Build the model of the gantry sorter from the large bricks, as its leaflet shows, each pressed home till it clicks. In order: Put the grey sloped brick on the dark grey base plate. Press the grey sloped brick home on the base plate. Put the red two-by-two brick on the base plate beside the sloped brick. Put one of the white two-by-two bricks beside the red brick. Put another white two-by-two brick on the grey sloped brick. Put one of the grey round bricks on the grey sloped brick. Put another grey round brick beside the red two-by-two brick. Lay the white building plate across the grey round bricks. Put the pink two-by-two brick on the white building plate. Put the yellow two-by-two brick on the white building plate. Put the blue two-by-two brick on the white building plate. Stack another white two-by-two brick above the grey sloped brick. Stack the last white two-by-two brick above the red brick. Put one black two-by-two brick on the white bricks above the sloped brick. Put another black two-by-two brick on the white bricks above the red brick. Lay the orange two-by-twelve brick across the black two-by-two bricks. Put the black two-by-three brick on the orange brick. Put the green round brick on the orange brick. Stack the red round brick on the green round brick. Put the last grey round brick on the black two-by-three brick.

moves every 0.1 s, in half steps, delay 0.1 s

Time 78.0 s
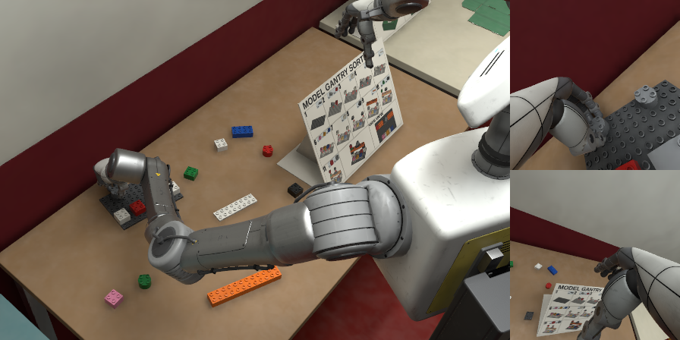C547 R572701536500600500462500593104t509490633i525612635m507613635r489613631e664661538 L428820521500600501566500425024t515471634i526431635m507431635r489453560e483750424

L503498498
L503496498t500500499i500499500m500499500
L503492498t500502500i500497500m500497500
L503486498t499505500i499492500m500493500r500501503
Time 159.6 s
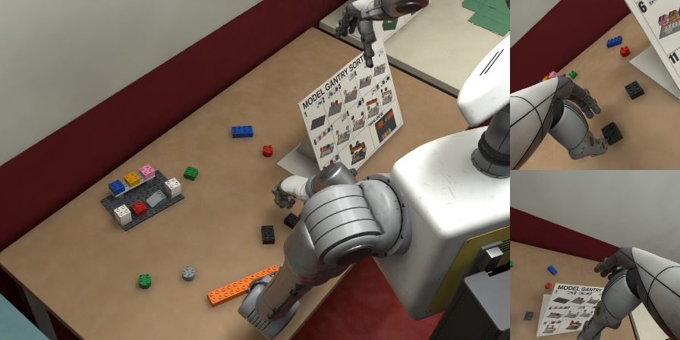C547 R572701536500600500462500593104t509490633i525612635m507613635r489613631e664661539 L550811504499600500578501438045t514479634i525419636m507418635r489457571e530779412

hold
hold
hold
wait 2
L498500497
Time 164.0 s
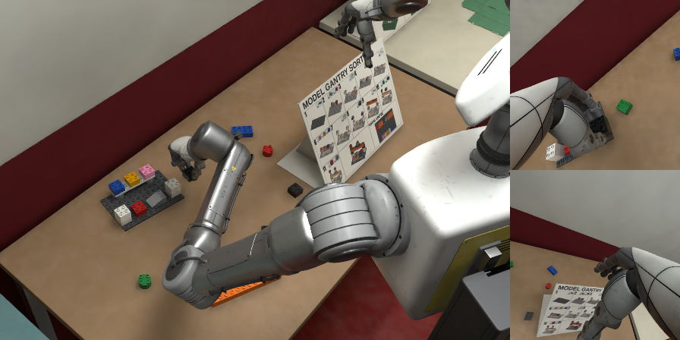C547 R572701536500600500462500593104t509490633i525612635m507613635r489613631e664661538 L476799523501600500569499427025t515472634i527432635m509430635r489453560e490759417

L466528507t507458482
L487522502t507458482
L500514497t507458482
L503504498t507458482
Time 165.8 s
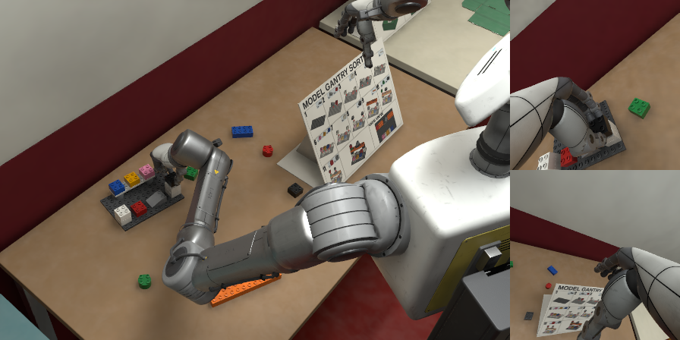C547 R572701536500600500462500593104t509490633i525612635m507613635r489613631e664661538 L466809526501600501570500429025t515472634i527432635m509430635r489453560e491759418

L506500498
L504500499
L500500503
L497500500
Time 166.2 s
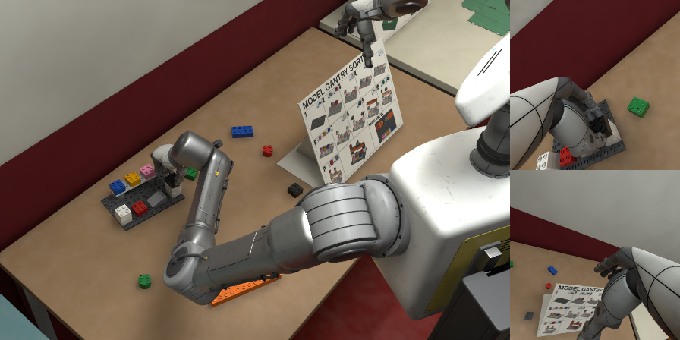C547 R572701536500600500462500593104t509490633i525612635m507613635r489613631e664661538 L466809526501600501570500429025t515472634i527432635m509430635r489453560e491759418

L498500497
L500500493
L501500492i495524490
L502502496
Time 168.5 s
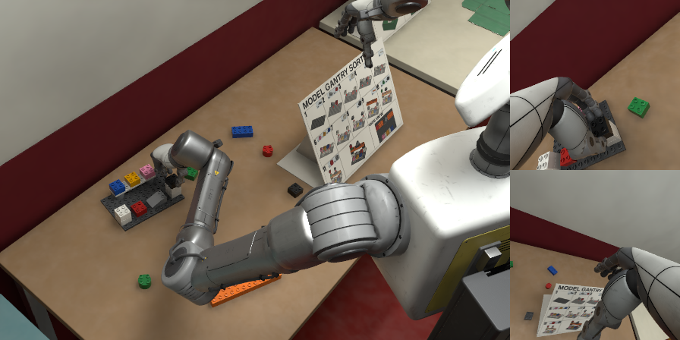C547 R572701536500600500462500593104t509490633i525612635m507613635r489613631e664661538 L467807526501600501570500429041t514479633i526423635m508421635r489455563e490759418

L561462503505500497500m499499501r500501505
L590468505505500494500r500500504
L601478504505500494500e533520511
L605486506505500494500e535522512
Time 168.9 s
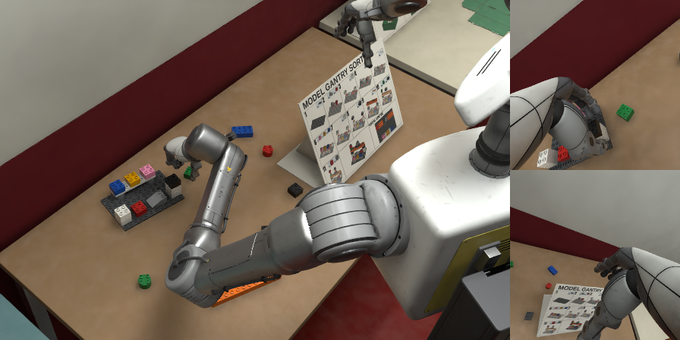C547 R572701536500600500462500593104t509490633i525612635m507613635r489613631e664661538 L481800527505600505571501429045t514480634i526419636m507419636r489457571e495763418

L605492506505502494500e542524514
L605496506507502493500e547526513
L604498504506500491500e549524514
L607500505506500491500e552524514
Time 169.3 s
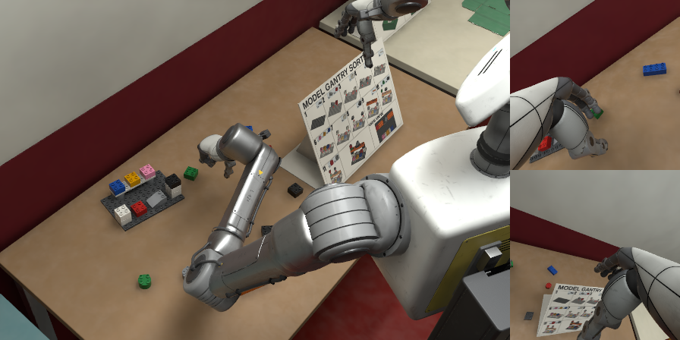C547 R572701536500600500462500593104t509490633i525612635m507613635r489613631e664661538 L504798528509599510570501429045t514480634i526419636m507419636r489456571e505768419

L605500506507502493500
L604504504507502493500
L604508504507500493500
L604514504505500494500e557518511
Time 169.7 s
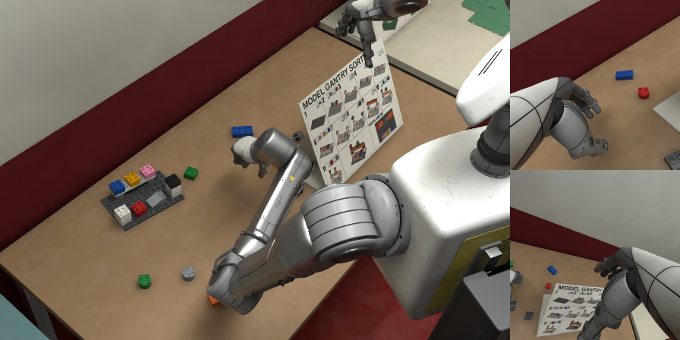C547 R572701536500600500462500593104t509490633i525612635m507613635r489613631e664661538 L527799530515598515570500429045t514480634i526419636m507419636r489456571e518774421

L601520504505502494500e553514509
L594528504507502493500e536508509
L573540502505500494500e511502509
L547546501504500495500e506500505
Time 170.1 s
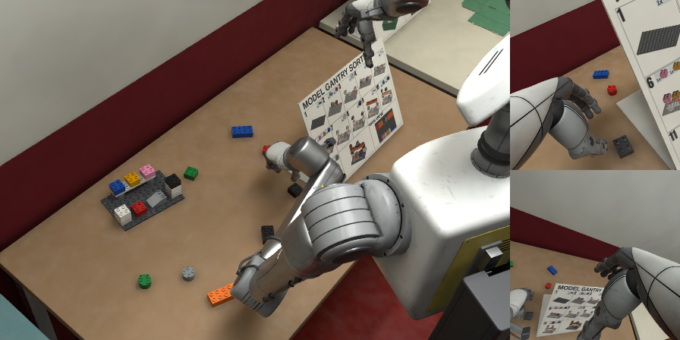C547 R572701536500600500462500593104t509490633i525612635m507613635r489613631e664661538 L549804532520596519570500428045t514480634i526419636m507419636r489456571e525776423

L523538498e501498502
L508524497e492496503
L500512497e491496504
hold
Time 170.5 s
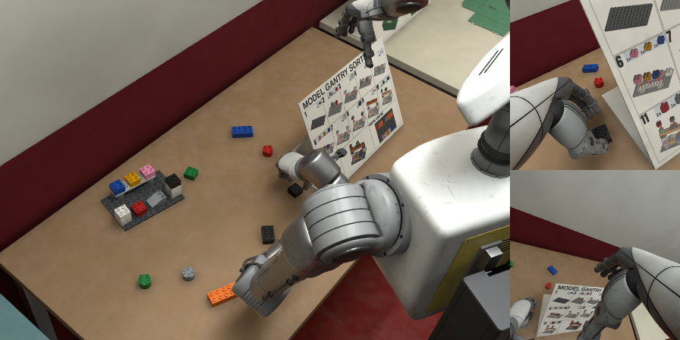C547 R572701536500600500462500593104t509490633i525612635m507613635r489613631e664661539 L553812532521596520570500428045t514480634i526419636m507419636r489456571e525775422

hold
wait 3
L498498497
hold
hold
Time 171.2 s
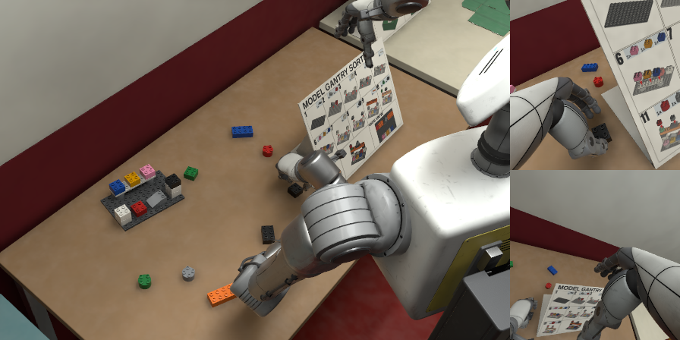C547 R572701536500600500462500593104t509490633i525612635m507613635r489613631e664661538 L553812532521596520570500428045t514480634i526419636m507419636r489456571e525775422

L499498498
hold
L499502498t500498500i500503500m500503500
L500520497t501495500i500506500m500506500
L500538497t501495500i500506500m500506500
L500538497t501495500i500506500m500506500
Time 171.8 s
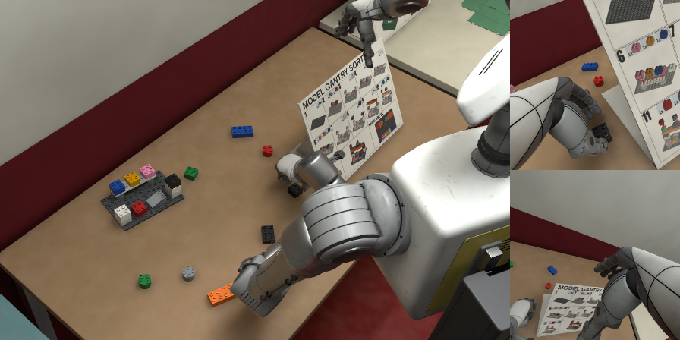C547 R572701536500600500462500593104t509490633i525612635m507613635r489613631e664661539 L553815532521596520570500428037t514477634i526423636m507423636r489456571e525776422

L500530497t501496500i500506500m500506500
L500516497t501496500i500506500m500506500
L500504497t500500499i500501500m500501500
Lt501484496i498508498m500507497r500500499
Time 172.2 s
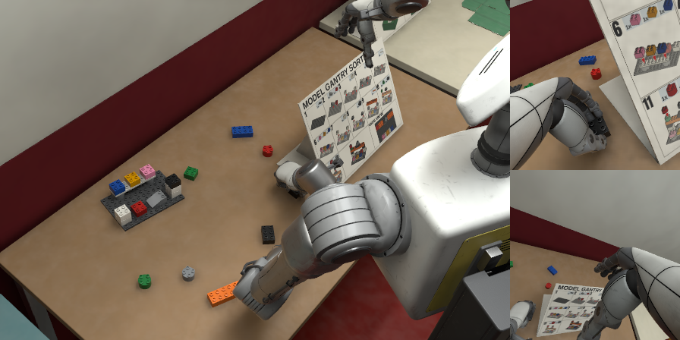C547 R572701536500600500462500593104t509490633i525612635m507613635r489613631e664661539 L553821532521596520570500428029t515474634i526429636m507429636r489456571e526776421

Lt503468489i497515494m499514493r500500497
Lt505458482i497521492m499520490
Lt505459483r500500497
Lt505459483i497521492m499520491r500500497
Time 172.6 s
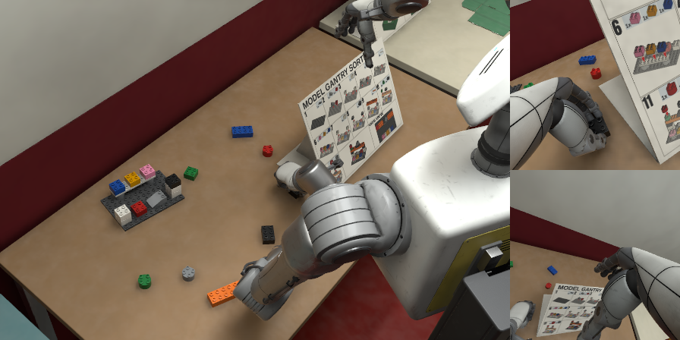C547 R572701536500600500462500593104t509490633i525612635m507613635r489613631e664661539 L553821532521596520570500428025t515471633i525430635m507430635r489456568e526776421

Lt505459482r500500497
Lt505459482r500500497
Lt504459482r500499497
L499494498t504460482r500499497
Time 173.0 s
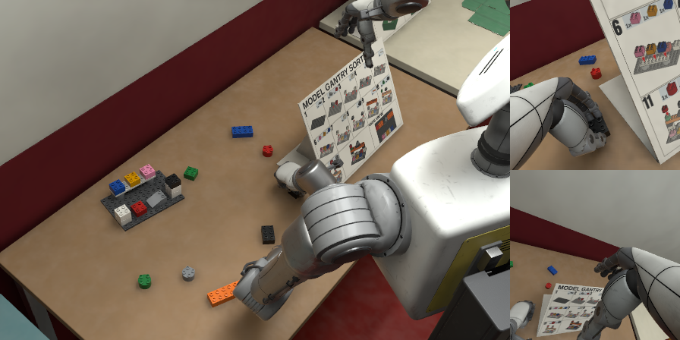C547 R572701536500600500462500593104t509490633i525612635m507613635r489613631e664661539 L553821532521596520570500428025t515471634i524430635m507430635r489456564e526776421

L496474498t504460482r500499497e487496507
L489450495t504460482r500499498e479494508
L469430488500502500500t504460483i498522492e467490502
L444424484t504460483r500498499e454486494
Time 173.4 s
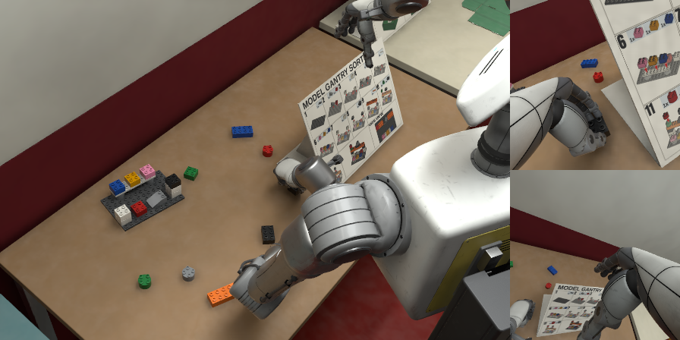C547 R572701536500600500462500593104t509490633i525612635m507613635r489613631e664661538 L551814531521596520569500428025t515471633i524430635m507430635r489455561e522775421

L422434477500502500500t504460483e440482484
L409450472t504460482e433480475
L401464472500502500500t504460482e431476468
L399474472500504500500t504460482e431472466
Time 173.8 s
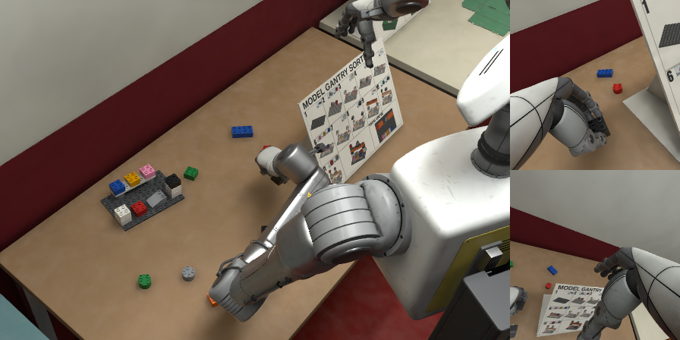C547 R572701536500600500462500593104t509490633i525612635m507613635r489613631e664661538 L533801526521596521569500427025t515471634i525430635m507430635r489453560e508771415

L397480470t503460482e433470462
L397484470500502500500t503460483e436468459
L397488470498502501500t503460483e439466460
L396490469t503460483e442462460
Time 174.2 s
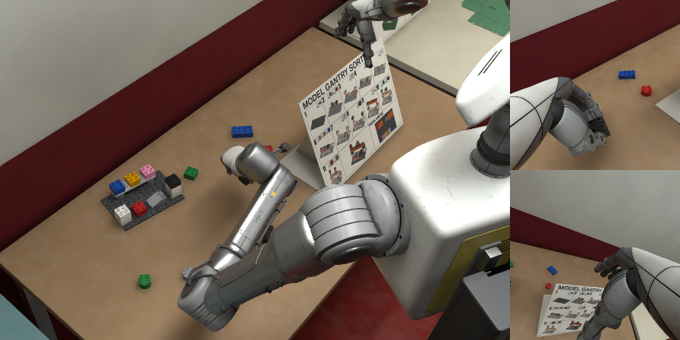C547 R572701536500600500462500593104t509490633i525612635m507613635r489613631e664661538 L511797520522596520567500426025t515471634i525430635m507430635r489453560e494764405

L396492469500502500500t503460482
L396494471t503460482
L397496470500502500500t503460482
L397498470t503460483
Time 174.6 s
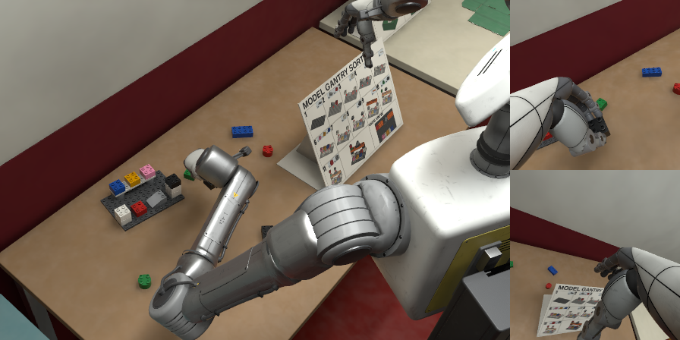C547 R572701536500600500462500593104t509490633i525612635m507613635r489613631e664661539 L491796515522596519566499425025t515471634i525430635m507430635r489453560e485758398

L397498470500502500500t503460483e455452471
L397500470t503460482e457450474
L396502469501502502500t503460482
L397504470t503460482
